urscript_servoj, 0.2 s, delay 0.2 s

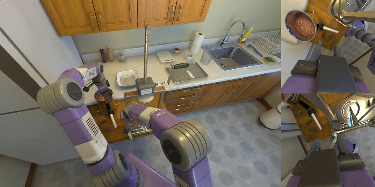R joints -59 54 2 96 -21 28 41, 295 303 267, 16 33 -93, 59 -78 -18, 58. L joints 59 15 21 95 -23 62 -55, 328 499 319, -3 -4 -100, -43 -90 5, 42. Torso joints 398. Camera 34 40 966, 53 33 -78, 53 -85 0
servoj([-1.0286, 0.9400, 0.0293, 1.6768, -0.3649, 0.4800, 0.7200]) # right
rq_move(98) # right
servoj([1.0255, 0.2652, 0.3652, 1.6616, -0.3942, 1.0867, -0.9586]) # left
rq_move(140) # left
set_torso([0.398])

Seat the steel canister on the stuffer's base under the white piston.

servoj([-1.0541, 1.2038, 0.0195, 1.5231, -0.4285, 0.2910, 0.6705]) # right
rq_move(117) # right
servoj([1.0358, 0.5015, 0.3292, 1.4869, -0.4589, 1.0311, -1.0784]) # left
rq_move(151) # left
